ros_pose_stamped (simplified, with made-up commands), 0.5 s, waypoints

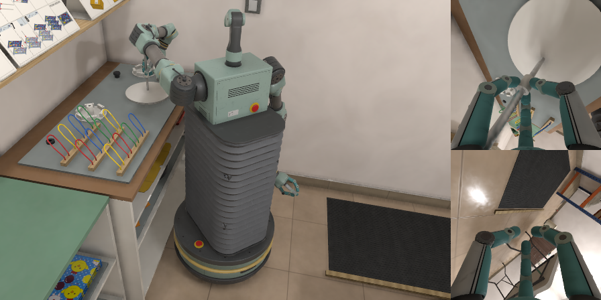R -90 -396 355, -62 -54 -57, -38 -43 82, 22, tips 0 -19 146, 16 10 147, -16 10 147. L 585 162 898, 5 53 -85, -7 -84 -53, 19, tips 0 16 145, 16 -10 146, -16 -9 146. Base. Camera -1172 782 1781, 67 -43 -60, -51 -86 5
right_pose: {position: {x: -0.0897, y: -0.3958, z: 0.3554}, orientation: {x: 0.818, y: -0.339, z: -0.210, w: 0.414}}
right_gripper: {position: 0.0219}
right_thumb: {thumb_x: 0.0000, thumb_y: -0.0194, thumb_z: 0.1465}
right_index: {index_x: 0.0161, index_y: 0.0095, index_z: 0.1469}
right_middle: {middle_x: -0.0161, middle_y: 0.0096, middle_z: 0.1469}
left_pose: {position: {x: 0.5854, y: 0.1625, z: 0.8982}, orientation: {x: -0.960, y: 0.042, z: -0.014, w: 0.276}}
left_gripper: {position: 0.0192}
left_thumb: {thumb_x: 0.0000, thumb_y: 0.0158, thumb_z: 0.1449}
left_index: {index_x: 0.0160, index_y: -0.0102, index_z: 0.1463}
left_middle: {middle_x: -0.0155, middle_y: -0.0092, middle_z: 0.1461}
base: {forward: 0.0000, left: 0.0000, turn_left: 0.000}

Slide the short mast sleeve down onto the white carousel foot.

right_pose: {position: {x: -0.0898, y: -0.3959, z: 0.3553}, orientation: {x: 0.818, y: -0.340, z: -0.209, w: 0.415}}
right_gripper: {position: 0.0223}
right_thumb: {thumb_x: 0.0000, thumb_y: -0.0193, thumb_z: 0.1464}
right_index: {index_x: 0.0168, index_y: 0.0096, index_z: 0.1468}
right_middle: {middle_x: -0.0169, middle_y: 0.0097, middle_z: 0.1468}
left_pose: {position: {x: 0.5854, y: 0.1646, z: 0.8232}, orientation: {x: -0.960, y: 0.041, z: -0.014, w: 0.277}}
left_gripper: {position: 0.0043}
left_thumb: {thumb_x: 0.0000, thumb_y: 0.0117, thumb_z: 0.1438}
left_index: {index_x: 0.0051, index_y: -0.0033, index_z: 0.1411}
left_middle: {middle_x: -0.0048, middle_y: -0.0044, middle_z: 0.1410}
